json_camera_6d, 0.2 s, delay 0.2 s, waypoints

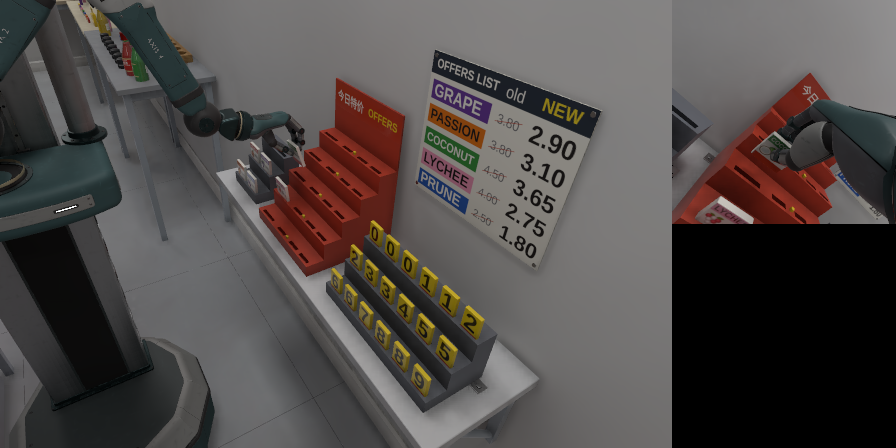R -104 -186 1069, 48 57 66, 73 -68 5, 4, tips 15 37 124, 24 56 125, 6 56 125. Base. Camera 688, 2 -80 -60
{"arm": {"position": [-0.104, -0.186, 1.069], "rotation": [-0.479, -0.464, 0.745, 0.734, -0.677, 0.051], "gripper": 0.004, "thumb": [0.015, 0.037, 0.124], "index": [0.024, 0.056, 0.125], "middle": [0.006, 0.056, 0.125]}, "base": [0.000, 0.000, 0.000]}

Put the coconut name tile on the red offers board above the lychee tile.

{"arm": {"position": [-0.103, -0.166, 1.082], "rotation": [-0.468, -0.468, 0.749, 0.716, -0.698, 0.012], "gripper": 0.000, "thumb": [0.016, 0.048, 0.121], "index": [0.023, 0.051, 0.123], "middle": [0.006, 0.052, 0.123]}, "base": [0.000, 0.000, 0.000]}
